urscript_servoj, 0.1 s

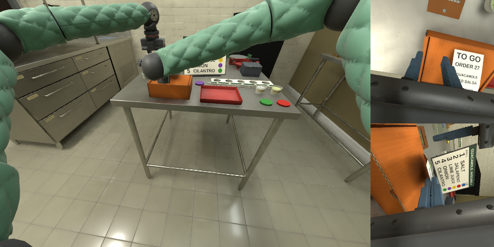R joints 120 10 -110 108 -137 82 20, 799 174 138, 94 -1 -34, 34 0 94, 0. L joints 115 40 -104 83 107 -93 40, 884 264 141, 4 0 -100, -2 -100 0, 36. Torso joints 455. Base. Camera 147 15 345, 77 9 -63, 12 -99 0
servoj([2.0924, 0.1667, -1.9252, 1.8820, -2.3902, 1.4253, 0.3474]) # right
rq_move(255) # right
servoj([2.0144, 0.6972, -1.8192, 1.4494, 1.8697, -1.6214, 0.7035]) # left
rq_move(172) # left
set_torso([0.455])
set_base([0.000, 0.000, 0.0000])

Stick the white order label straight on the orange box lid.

servoj([2.0697, 0.1576, -1.9424, 1.9044, -2.4182, 1.4433, 0.3872]) # right
rq_move(254) # right
servoj([2.0057, 0.6308, -1.8173, 1.4424, 1.8778, -1.6075, 0.7673]) # left
set_torso([0.456])
